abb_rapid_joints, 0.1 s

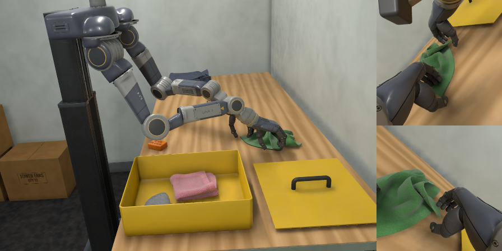R joints 15 34 -37 63 4 -46 21, 661 -143 30, 18 1 -98, 98 5 18, 42, tips 15 18 124, 21 75 125, 4 75 125, -13 76 122, -28 78 109. L joints 13 30 -54 75 8 -51 23, 563 -5 21, 12 -5 -99, -92 37 -12, 39, tips 15 -20 124, 21 -74 125, 4 -74 125, -13 -75 122, -28 -77 109. Torso joints 626. Base. Camera 391 -1381 639, -4 93 -38, 100 1 -8
T_ROB_R: MoveAbsJ [14.8,33.9,-36.8,63.1,4.4,-45.6,20.5], vmax, fine, tool0;
T_ROB_R: g_MoveTo 42.1;
T_ROB_R: Set_thumb [15.3,18.2,124.1];
T_ROB_R: Set_index [20.9,75.4,125.3];
T_ROB_R: Set_middle [4.1,75.2,125.2];
T_ROB_R: Set_ring [-12.5,76.5,122.0];
T_ROB_R: Set_little [-27.7,78.5,109.5];
T_ROB_L: MoveAbsJ [12.6,29.6,-54.5,74.8,8.2,-50.8,22.5], vmax, fine, tool0;
T_ROB_L: g_MoveTo 39.3;
T_ROB_L: Set_thumb [15.2,-19.6,124.0];
T_ROB_L: Set_index [20.8,-73.8,125.1];
T_ROB_L: Set_middle [4.2,-74.1,125.2];
T_ROB_L: Set_ring [-12.6,-75.1,121.8];
T_ROB_L: Set_little [-28.0,-77.0,109.2];
Set_torso [626.5];
Set_base [0.0,0.0,0.0];

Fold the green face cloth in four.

T_ROB_R: MoveAbsJ [14.6,33.8,-36.7,62.0,4.2,-44.5,20.6], vmax, fine, tool0;
T_ROB_R: g_MoveTo 42.3;
T_ROB_R: Set_thumb [15.4,18.0,124.1];
T_ROB_R: Set_index [20.9,75.2,125.2];
T_ROB_R: Set_middle [4.1,75.1,125.2];
T_ROB_R: Set_ring [-12.6,77.1,121.9];
T_ROB_R: Set_little [-27.7,78.3,109.5];
T_ROB_L: MoveAbsJ [12.4,29.5,-54.4,73.6,8.1,-49.7,22.5], vmax, fine, tool0;
T_ROB_L: g_MoveTo 39.8;
T_ROB_L: Set_thumb [15.3,-19.3,124.0];
T_ROB_L: Set_index [20.8,-73.9,125.1];
T_ROB_L: Set_middle [4.2,-73.4,125.2];
T_ROB_L: Set_ring [-12.7,-74.8,121.8];
T_ROB_L: Set_little [-27.9,-77.6,109.2];
Set_base [-0.1,-0.1,0.0];
